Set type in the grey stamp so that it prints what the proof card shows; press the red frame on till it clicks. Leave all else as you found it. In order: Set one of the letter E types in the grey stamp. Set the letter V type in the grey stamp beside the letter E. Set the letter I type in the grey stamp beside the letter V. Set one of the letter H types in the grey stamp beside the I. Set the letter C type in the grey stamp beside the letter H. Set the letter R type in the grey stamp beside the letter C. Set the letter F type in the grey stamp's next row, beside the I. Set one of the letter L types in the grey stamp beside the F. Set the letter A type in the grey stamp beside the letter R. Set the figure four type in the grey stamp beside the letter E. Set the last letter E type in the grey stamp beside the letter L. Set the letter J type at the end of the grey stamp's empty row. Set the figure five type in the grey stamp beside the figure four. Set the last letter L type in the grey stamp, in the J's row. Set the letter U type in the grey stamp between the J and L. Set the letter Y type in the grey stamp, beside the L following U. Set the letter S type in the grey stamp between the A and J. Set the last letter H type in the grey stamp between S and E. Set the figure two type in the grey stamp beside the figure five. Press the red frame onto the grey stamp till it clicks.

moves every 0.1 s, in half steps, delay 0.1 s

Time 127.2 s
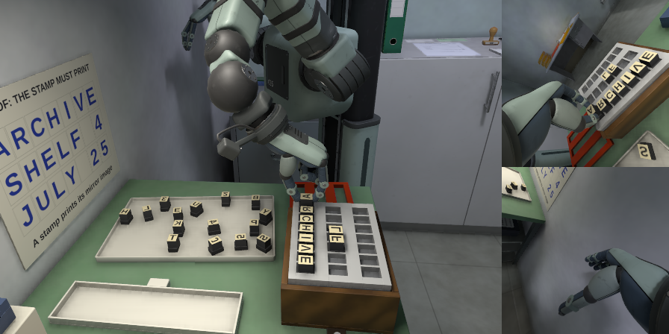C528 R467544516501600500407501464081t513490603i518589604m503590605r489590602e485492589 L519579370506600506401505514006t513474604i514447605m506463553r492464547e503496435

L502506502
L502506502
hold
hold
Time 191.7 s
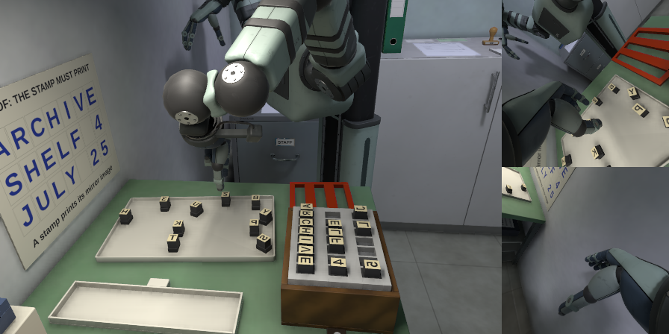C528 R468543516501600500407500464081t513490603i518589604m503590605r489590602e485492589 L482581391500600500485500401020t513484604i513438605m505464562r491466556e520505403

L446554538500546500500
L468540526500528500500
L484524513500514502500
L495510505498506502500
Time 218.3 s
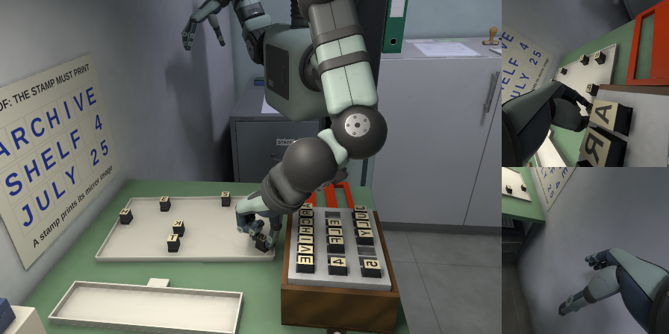C528 R467544516501600500407500464081t513490603i518589604m503590605r489590602e485492589 L501600371500600500575500433008t513475605i513445605m505464562r491466556e529508396

Lt500497499i500504499r500500499
L501488504t501492497i501508497m500500498r500500498
L500476502t502488496i502510496m500500497r500500497
L502454502t501489497i502509497
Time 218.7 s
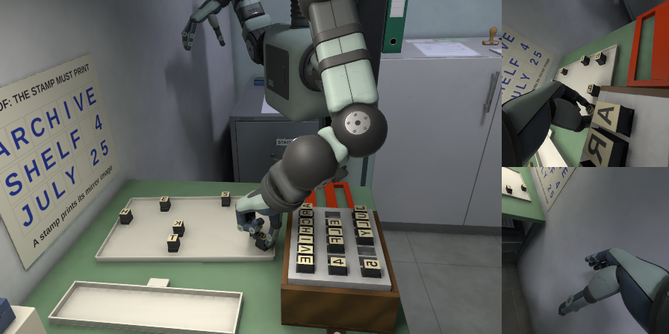C528 R467544515501600500407501464081t513490603i518589604m503590605r489590602e485492589 L501599371500600500575500433006t513474604i513447605m505464561r491466554e529507397

L503434504i502510497m500500497r500500498
L503418504r500500498
L503416504498500498500m500500497r500500498
L509430503498496498500
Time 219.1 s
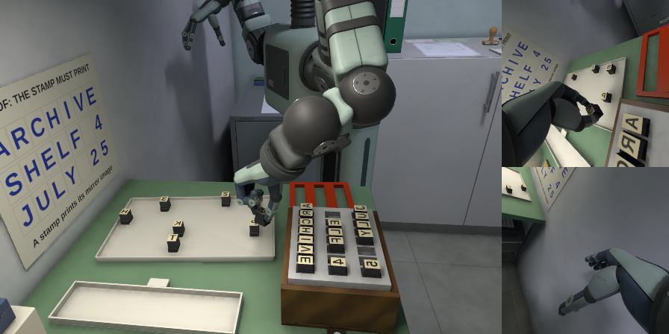C528 R468544516501600500407500464081t513490603i518589604m503590605r489590602e485492589 L501584371500600500575500433005t513473604i514447605m505463558r491466551e533501401

L516450501500490500500m500500497r500500498
L534472498500480502500
L556488496500468500500
L578496494500454500500m500499498r500499498
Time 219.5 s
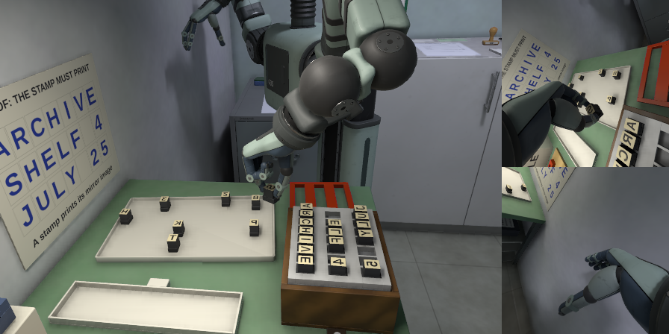C528 R467544515501600500407501464081t513490603i518589604m503590605r489590602e485492589 L507576370500600500581500442005t513473604i514447605m505463555r491466549e539495406

L590498494500444500500
L584500495500448502500e516484520
L568500496500456500500e504492509
L546500496500472500500r500499499e501496506
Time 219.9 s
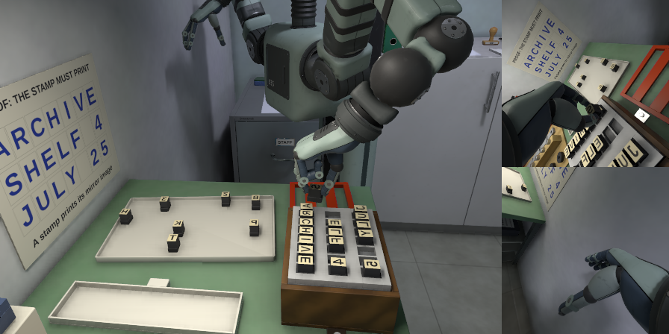C528 R468543516500600500407500464081t513490603i518589604m503590605r489590602e485492589 L524575369500600500597500476006t513473604i514447605m505462553r491465548e544491411

L526504499500484500500
L512512500
L504520501
L500518502
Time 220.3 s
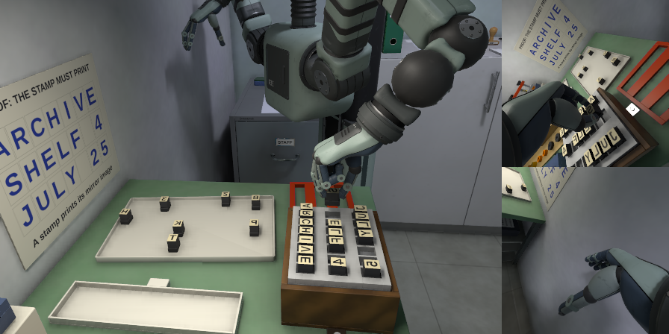C528 R467544516501600500407501464081t513490603i518589604m503590605r489590602e485492589 L529577368500600500599500487006t513473604i514447605m505462553r491464547e544490411

L500512502
hold
L501500504
hold
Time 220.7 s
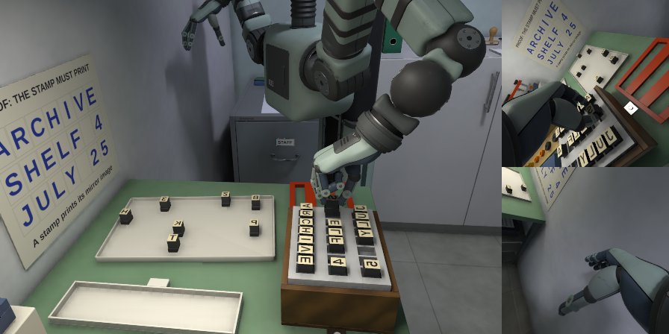C528 R467544515501600500407501464081t513490603i518589604m503590605r489590602e485492589 L529580368500600500599500486006t513473604i514447605m505462553r491464547e544492409

hold
hold
Lt502490497
hold
L502498502
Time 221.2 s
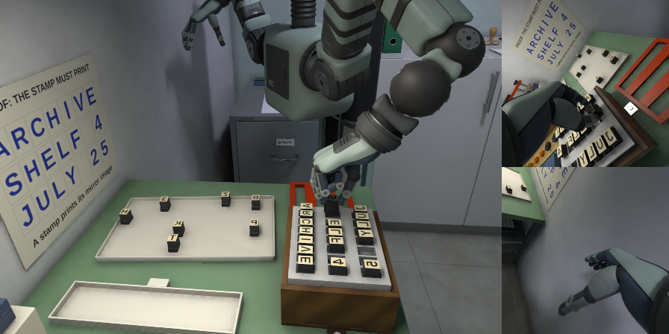C528 R467544516501600500407501464081t513490603i518589604m503590605r489590602e485492589 L529580368500600500599500486006t513473604i514447605m505462553r491464547e544492409

hold
hold
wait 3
L502500500500498498500
L504502499
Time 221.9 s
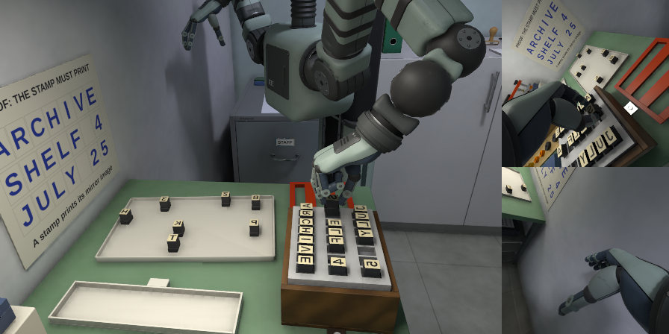C528 R467544516501600500407500464081t513490603i518589604m503590605r489590602e485492589 L529580368500600500599500486006t514473604i514447605m505462553r491464547e544492409

L504504499498498498500
L502506502
L500506502
L500508502
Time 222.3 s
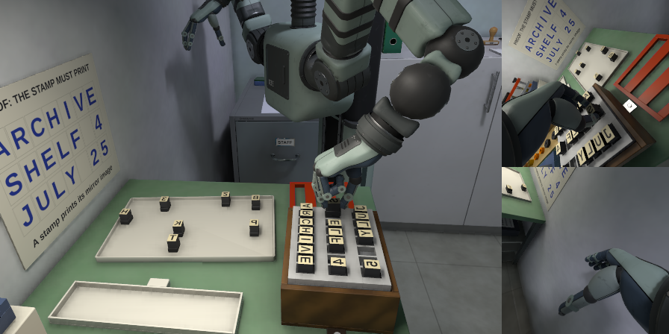C528 R467544516501600500407501464081t513490603i518589604m503590605r489590602e485492589 L530581368501600499599498488006t514473604i514447605m505462553r491464547e543492409

L502508502
L503506504
L501504504
hold
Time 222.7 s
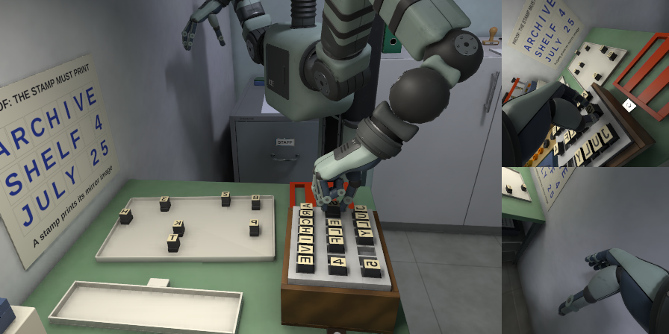C528 R468543516501600500407500464081t513490603i518589604m503590605r489590602e485492589 L530583368501600499599498488006t514473604i514447605m505462553r491464547e543492408

hold
L502504502t501487496i501512497
L502508502t502478491i503520492r500500501
L502512502t503474488i504524489
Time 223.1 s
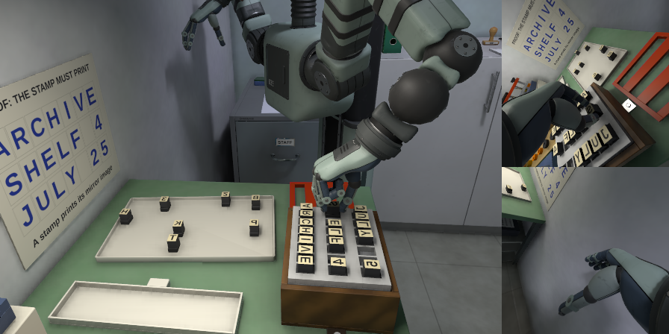C528 R468544516501600500407500464081t513490603i518589604m503590605r489590602e485492589 L529583368501600499599498488006t514473604i513447605m505462553r491464547e543493408

L502514502i504525489
L502516502r500500499
L500516502
L502516502
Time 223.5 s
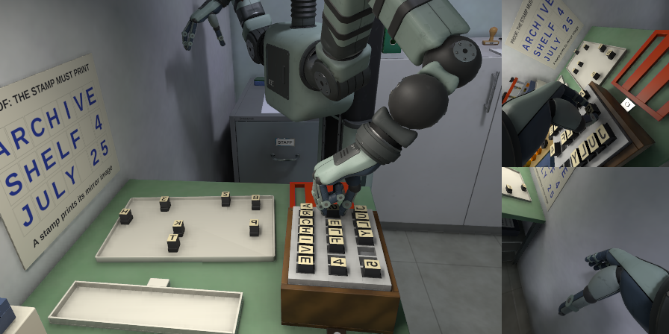C528 R468543516501600500407500464081t513490603i518589604m503590605r489590602e485492589 L530585368501600498599499487005t513472604i513447605m505463553r491464547e542493407

L502518502
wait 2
L502510502t501486496i502513496
L500504502500500500500t500499500i500500501
L500502502t500501500i500499500
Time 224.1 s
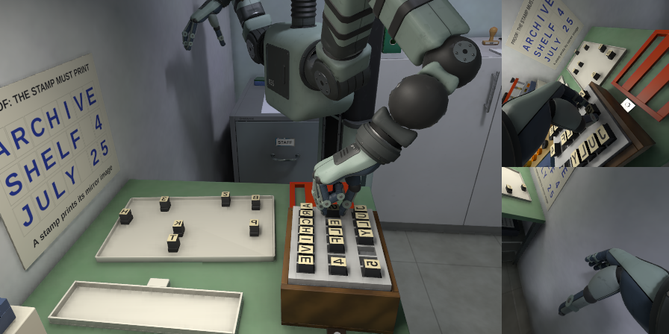C528 R468544516501600500407500464081t513490603i518589604m503590605r489590602e485492589 L529585368501600498599499488005t513473604i513448605m505463553r491464547e542493407

L500500502
Lt500500499i500499499
L500498502i500499500
L500488502t500504500i500495500
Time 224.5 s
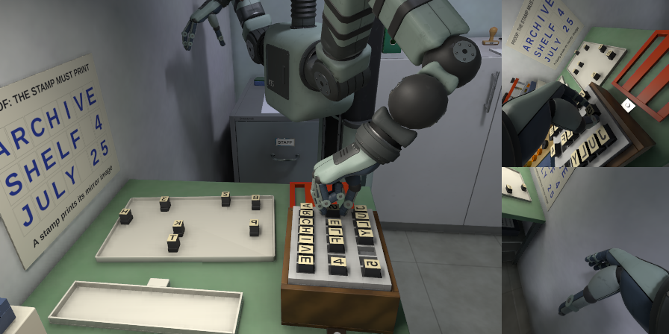C528 R467544516501600500407500464081t513490603i518589604m503590605r489590602e485492589 L529585368500600498599499487009t513476604i513446605m505463553r491464547e542493407

L500478502t500509500i500492500m500501504r500501504
L499466504498502500500t500509501i500493501m500500505r500501505
L493460507498508500500t500505501m500500505r500500505
L474470511500522500500t500501500m500500505r500501505
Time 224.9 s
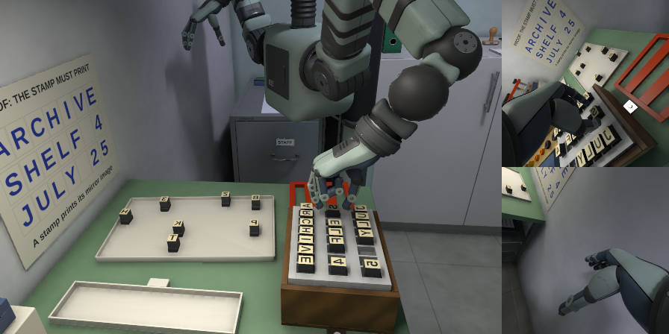C528 R467543515501600500407501464081t513490603i518589604m503590605r489590602e485492589 L529582368501600498599499487017t513481604i513440605m505463555r491465549e543491410

L452486515500536500500t500499500m500500504
L431498521500554500500m500500503r500501503
L412500528498568500500
L400500530498572500500e470518483
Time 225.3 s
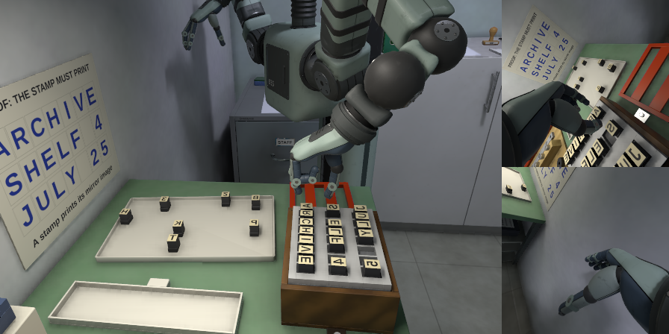C528 R468543516501600500407500464081t513490603i518589604m503590605r489590602e485492589 L519577371500600498592499462021t513484604i513438606m505463561r491466555e540492410

L396500533498572500500e474522480
L396502533498570502500e473528474
L394508533500566502500e462538468
L392520534500560502500e453548466
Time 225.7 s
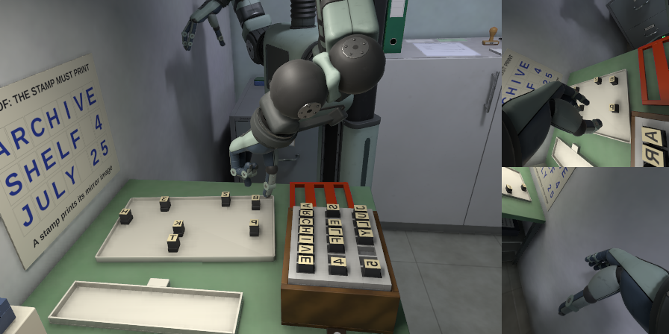C528 R467544516501600500407500464081t513490603i518589604m503590605r489590602e485492589 L497577377498600497560499420021t513484605i513438606m505463562r491466556e533496406

L392534532500554502500e447560465
L392536534500548502500e441570468
L392534534500542502500e438578473
L393524536498538502500e439584477
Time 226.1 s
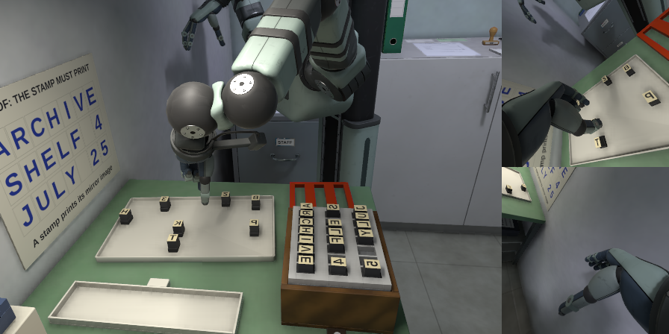C528 R467544515501600500407500464081t513490603i518589604m503590605r489590602e485492589 L474584383497600499522500403021t513484605i513438606m505463562r491466556e521509398

L392510534498532502500e440590484
L394502533498526502500e436588497
L402502532501522504500e433578514
L418518529501518504500e436568526
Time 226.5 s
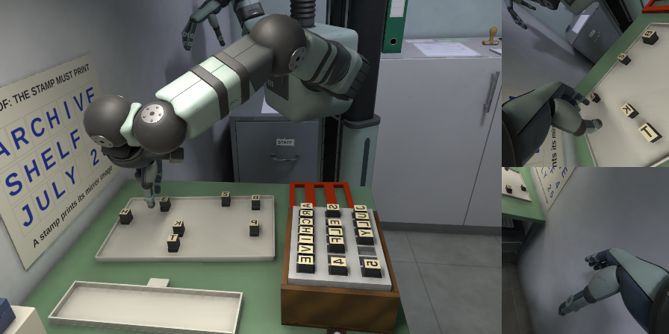C528 R467544516501600500407500464081t513490603i518589604m503590605r489590602e485492589 L453587389496600499500499400021t513484605i513438606m505463562r491466556e508527396

L437534524500514502500e441568531
L462534515e458556528
L481522508500504502500e477536516
L494510503e491512506
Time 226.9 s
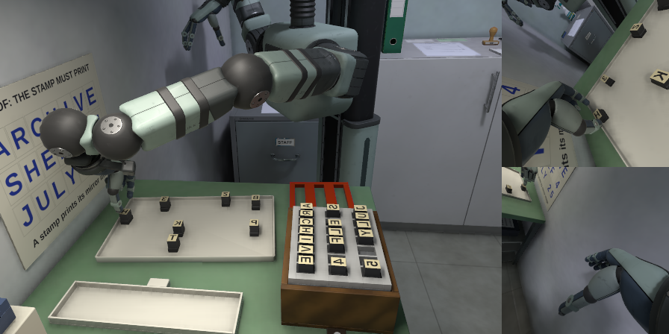C528 R467544516501600500407501464081t513490603i518589604m503590605r489590602e485492589 L437593394496600501488500401021t513484605i513438606m505463562r491466556e497541401

Le496504503
L503498504
hold
hold
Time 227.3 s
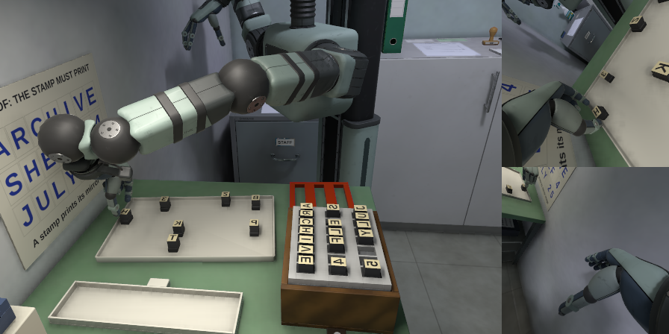C528 R468543516501600500407500464081t513490603i518589604m503590605r489590602e485492589 L436595394495600501487500401021t513484605i513438606m505463562r491466556e496542402

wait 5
L504498501
hold
hold
hold
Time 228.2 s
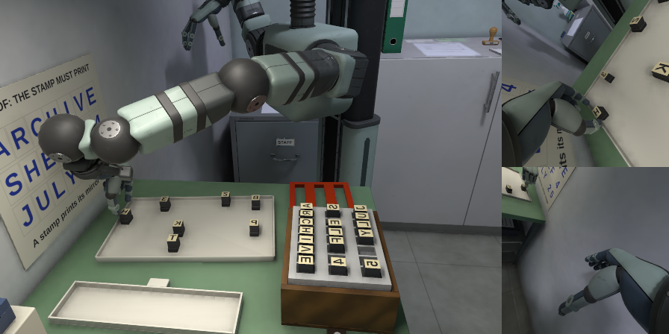C528 R467544516501600500407500464081t513490603i518589604m503590605r489590602e485492589 L436595394495600501487500401021t513484605i513438606m505463562r491466556e496542402

L503508504500498500500t500496500i500505500
L503518506t500493500i500508500
L503522504500498500500t500490500i500510500
L502520502t500490500
L502512502t500496500i501506500
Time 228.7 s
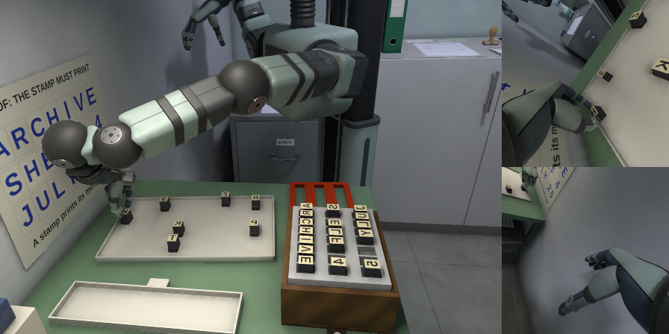C528 R467544516501600500407500464081t513490603i518589604m503590605r489590602e485492589 L436598395495600501488500401011t513477605i513445606m505463562r491466556e496543401

Lt500499499i500504499
Lt500495498i501508497m500500499r500500499
Lt501490497i502512496m500500497r500500497
Lt501489497
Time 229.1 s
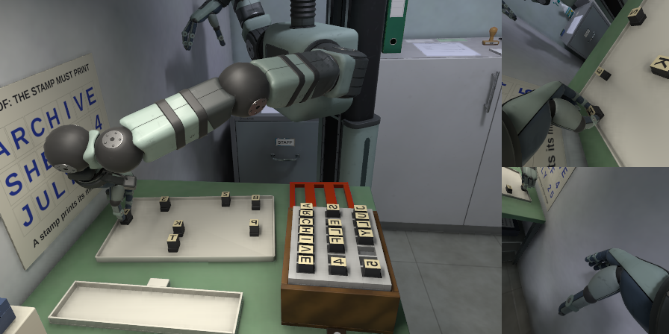C528 R468544516501600500407500464081t513490603i518589604m503590605r489590602e485492589 L436599395495600501489500401007t513475604i513448606m505463562r491466555e496544401

L502500502t501489497m500500497r500500498
L502490502m500500497r500500498
L504474501r500500498
L508446499500492500500
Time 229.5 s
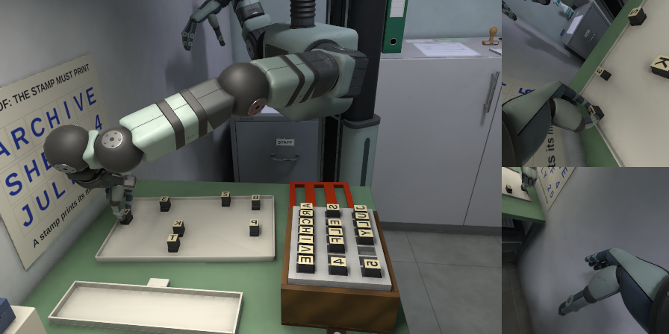C528 R467544516501600500407501464081t513490603i518589604m503590605r489590602e485492589 L436599395495600501489500401007t513475604i514448606m506463558r491466552e496543401

L516422497500482500500i501511496m500500498r500500498
L528410495498466500500
L539412491500450500500m500500498r500499498
L548430487500436500500
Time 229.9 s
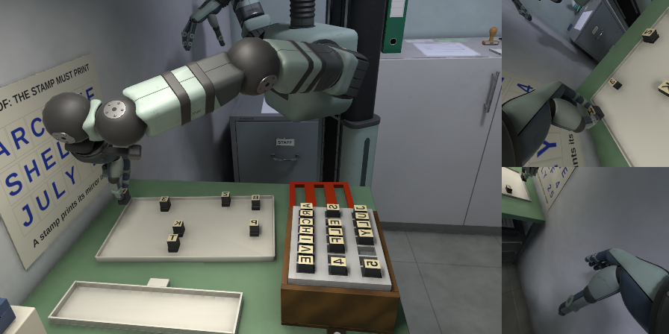C528 R467544516501600500407501464081t513490603i518589604m503590605r489590602e485492589 L438584394495600499502499400007t513475604i513449605m506463556r491466550e502530399

L552454486500428500500m500500498r500499498
L554476486500426502500
L554490484500424502500
L554498482500424500500
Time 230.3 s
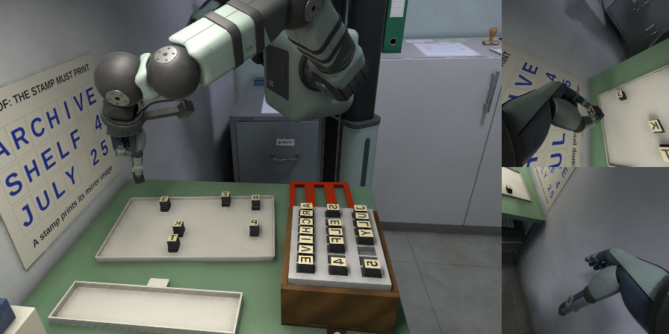C528 R468543516501600500407500464081t513490603i518589604m503590605r489590602e485492589 L449574391496600497550500414007t513475604i513449605m506463553r491465548e518506402

L554500482500424500500
L554498484500426500500e557448543
L552498484500426500500e553454543
L552498484500426500500e540460550
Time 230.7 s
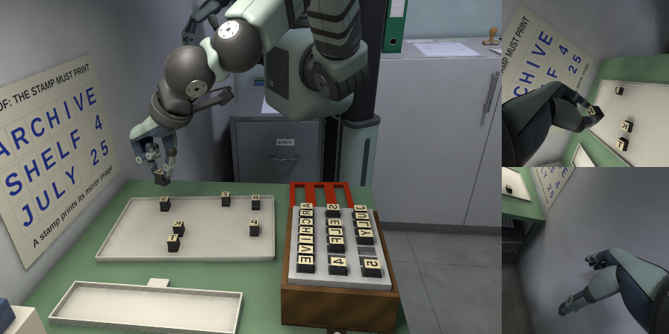C528 R467544516501600500407501464081t513490603i518589604m503590605r489590602e485492589 L460574387498600495589500454007t513475604i513449605m506463553r491465547e531492412

L552500484500424500500e510462567
L552500484500424500500e475466588
L550498487500426500500e450476596
L550498487500426500500t502489497m500499499r500499499e459484587
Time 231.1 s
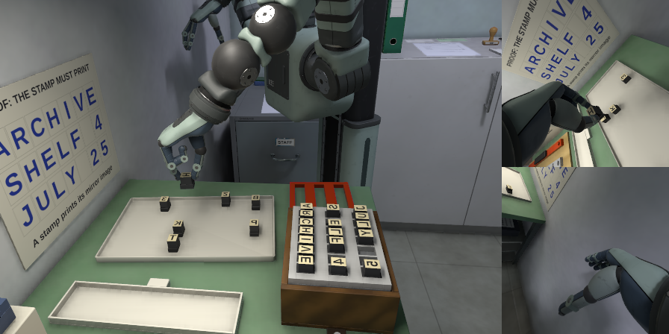C528 R468543516501600500407500464081t513490603i518589604m503590605r489590602e485492589 L471574383501600495600500509007t513475604i513449605m506463553r491465547e534484426

L550498485500426502500e474490572
L552498482500426502500e479494565
L554500482500424500500e475500562
L552500484500424500500e468506557
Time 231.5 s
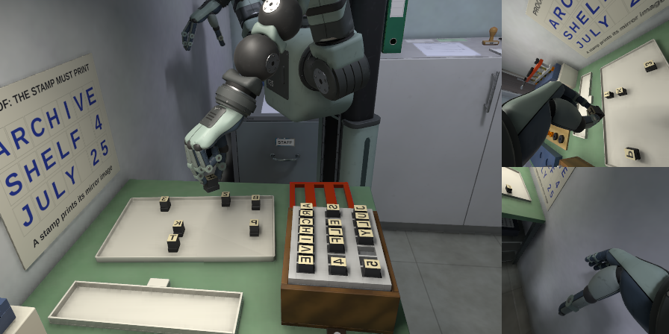C528 R467544516501600500407501464081t513490603i518589604m503590605r489590602e485492589 L482574379503600496580500560007t513475604i513449605m506462552r491464547e527481443

L550500485500426500500
L552500482500426500500
L554500482502424500500
L554498482500424500500
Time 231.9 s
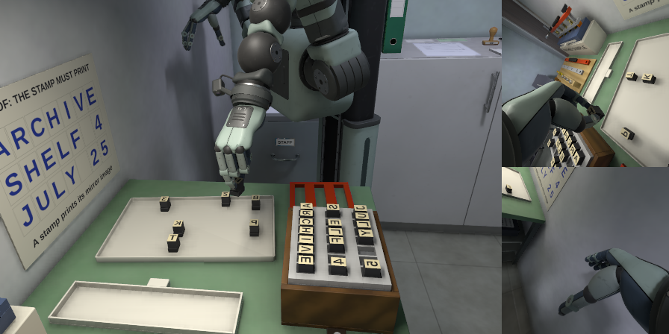C528 R467544516501600500407500464081t513490603i518589604m503590605r489590602e485492589 L493574376505600498536500593007t513475604i513449605m506462552r491464546e520483453

L552500482500426500500
L552500484500426500500
L554500482500424500500
L554498482500424502500
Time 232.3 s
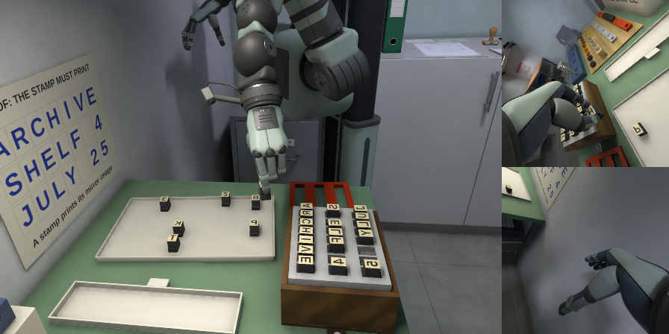C528 R467544516501600500407500464081t513490603i518589604m503590605r489590602e485492589 L505574372506600501481500598007t513475604i513449605m506462552r491464546e513487456

L554500482500424502500
L554500482500426500500
L554500482500426500500
L554500482500426500500e486516446
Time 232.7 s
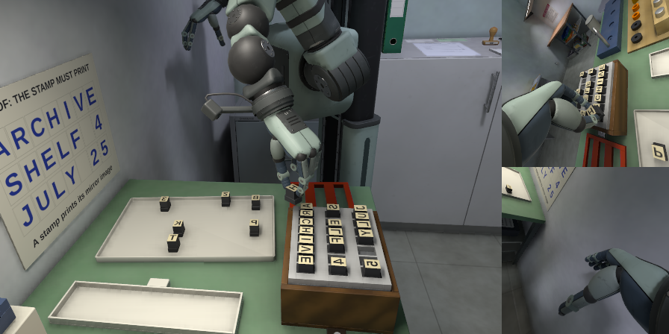C528 R467544516501600500407500464081t513490603i518589604m503590605r489590602e485492589 L516574368504600504431500573007t513475604i513449605m506462552r491464546e509489448

L552500484500428500500e486518444
L544500486500438500500e494516446
L537502489500450500500
L525512493500468500500
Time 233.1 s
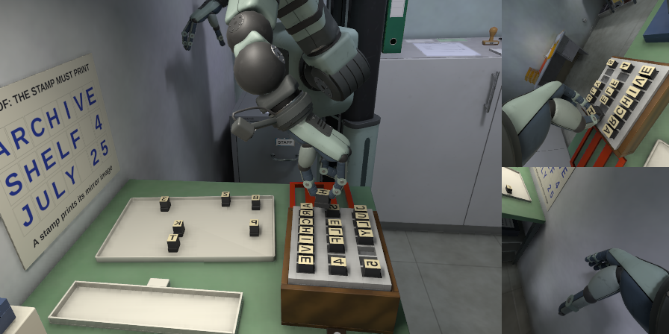C528 R467544516501600500407500464081t513490603i518589604m503590605r489590602e485492589 L526574365502600505404500529007t513475604i513449605m506462552r491464546e507492437

L514520497500484500500
L506520499500494500500
L502514500
L500506502t500488497
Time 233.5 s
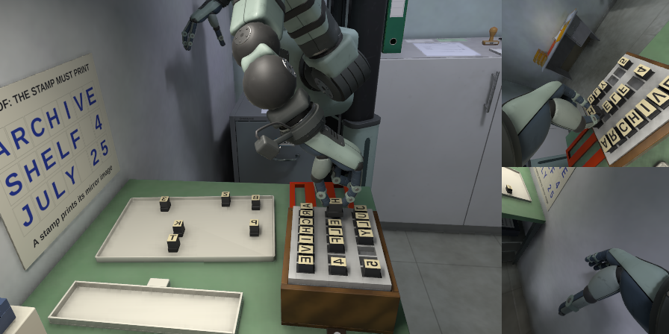C528 R467544516501600500407500464081t513490603i518589604m503590605r489590602e485492589 L530578364501600505401500513007t513475604i513449605m506462552r491464546e508494430

L501502504500500500500
hold
hold
hold
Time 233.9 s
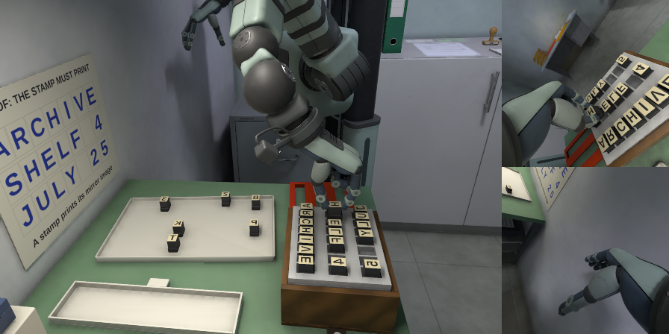C528 R467544516501600500407500464081t513490603i518589604m503590605r489590602e485492589 L530579364501600505401500513007t513475604i513449605m506462552r491464546e508494430

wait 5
L502500498500500502500
L502502498503498504500
L502506498
L500508500
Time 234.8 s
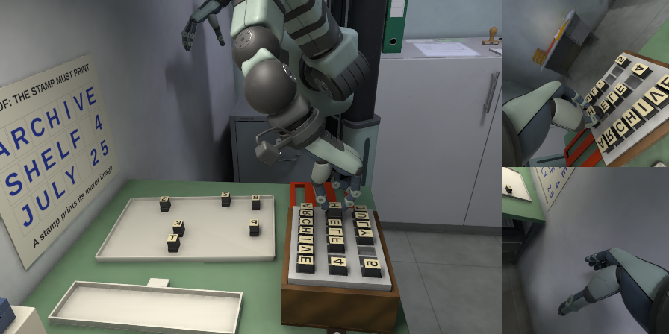C528 R467544516501600500407500464081t513490603i518589604m503590605r489590602e485492589 L529579364500600506401499512007t513475604i513449605m506462552r491464546e508494429

L500508502
L503508504
L502508502
L500506500
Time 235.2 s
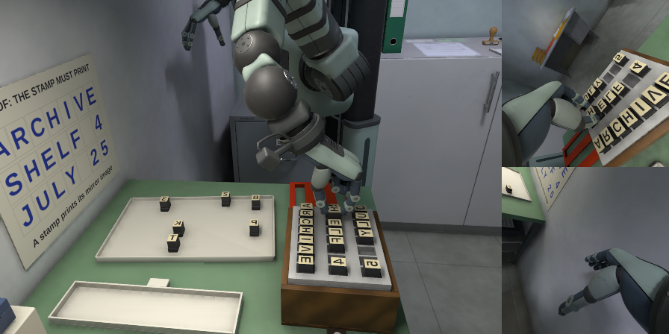C528 R467544516501600500407500464081t513490603i518589604m503590605r489590602e485492589 L529581363499600506401499512007t513475604i513449605m506462552r491464546e508494428

L500504502
L502504502
hold
hold
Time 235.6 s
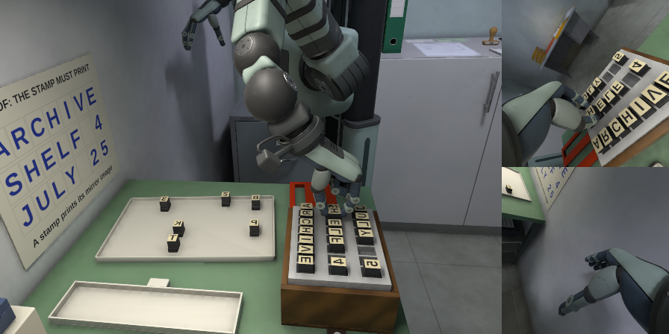C528 R467544516501600500407500464081t513490603i518589604m503590605r489590602e485492589 L529581363500600506401499512007t513475604i513449605m506462552r491464546e508495428

L502506502t502482493i503517493m500500501r500500501
L500510502t504474488i505525488
L500514502t504473488
L502516500i505525488
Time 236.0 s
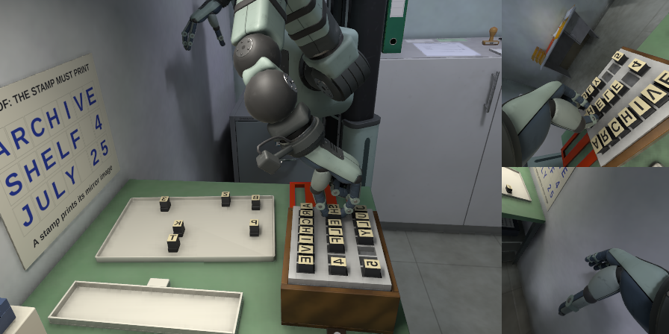C528 R467544516501600500407500464081t513490603i518589604m503590605r489590602e485492589 L529582364500600506401499512006t513474604i513449605m506462553r491464547e508495427

L502518502
L502520502
L502516500
L502516500
